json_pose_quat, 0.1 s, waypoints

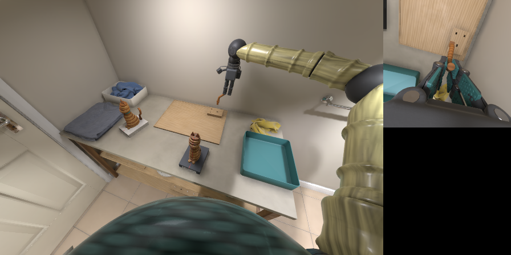R 856 -168 236, 1 0 -100, 96 -28 1, 11. Base. Head 4 46. Camera 131 5 657, 69 5 -73, 7 -100 0
{"arm": {"position": [0.856, -0.168, 0.236], "rotation": [0.002, 0.800, 0.600, 0.002], "gripper": 0.011}, "base": [0.000, 0.000, 0.000], "head": [0.071, 0.811]}

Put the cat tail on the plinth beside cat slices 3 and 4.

{"arm": {"position": [0.811, -0.150, 0.248], "rotation": [-0.001, 0.795, 0.607, -0.001], "gripper": 0.000}, "head": [0.064, 0.808]}
